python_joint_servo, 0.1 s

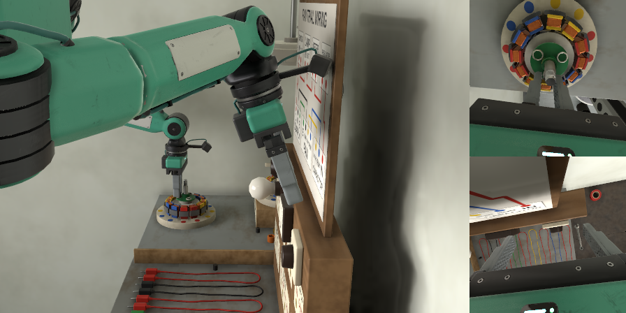R joints 70 54 -73 118 -118 86 -118, 573 -246 410, 35 0 -94, 0 -100 0, 110. L joints -28 45 9 102 45 -76 -1, 312 533 86, -1 0 -100, -6 -100 0, 20. Torso joints 896. Base. Camera 502 -928 653, -1 96 -30, 100 1 1
right.servo_j([1.214, 0.944, -1.279, 2.062, -2.067, 1.496, -2.066])
right.gripper.move(0.110)
left.servo_j([-0.490, 0.778, 0.150, 1.772, 0.784, -1.332, -0.026])
left.gripper.move(0.020)
torso.move(0.896)
base.move(0.000, 0.000, 0.000)

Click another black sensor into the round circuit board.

left.servo_j([-0.494, 0.782, 0.156, 1.781, 0.788, -1.338, -0.023])
left.gripper.move(0.026)
